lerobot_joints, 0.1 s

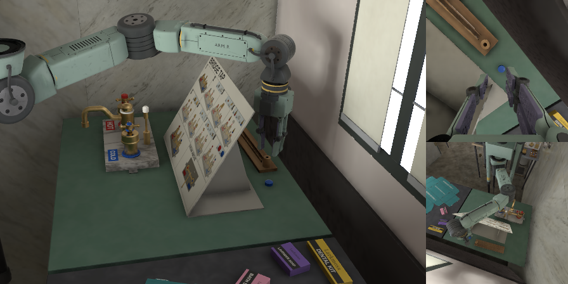R joints -31 102 95 71 -103 -90 95, 847 -45 871, 0 0 -100, 72 -70 -1, 33. Torso joints 620. Base. Camera 428 -1088 1456, 22 86 -46, 97 -24 2
{"j1.pos": -31.3, "j2.pos": 102.0, "j3.pos": 94.5, "j4.pos": 70.7, "j5.pos": -102.9, "j6.pos": -90.1, "j7.pos": 95.5, "grip.pos": 27, "t1.pos": 619.6, "forward.pos": 0.0, "left.pos": 0.0, "turn_left.pos": 0.0}

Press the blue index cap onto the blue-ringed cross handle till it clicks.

{"j1.pos": -30.8, "j2.pos": 99.5, "j3.pos": 95.6, "j4.pos": 72.3, "j5.pos": -100.6, "j6.pos": -87.5, "j7.pos": 93.5, "grip.pos": 27, "t1.pos": 619.7, "forward.pos": -0.1, "left.pos": 0.0, "turn_left.pos": 0.0}
